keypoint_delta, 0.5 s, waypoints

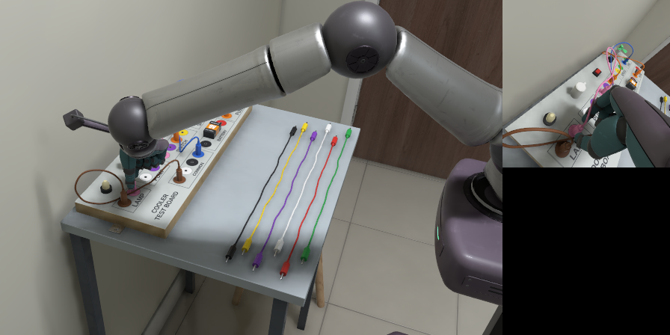R -183 650 790, -14 99 1, 7 0 100, 9, tips 15 30 124, 15 64 125, 7 44 71, -10 41 64, -22 40 57. Base. Camera 1534, 4 61 79, 100 -7 0

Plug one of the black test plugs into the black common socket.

R518459492500500504499500495t500501500i500500500m500500503r500500502l501500502 B499500500
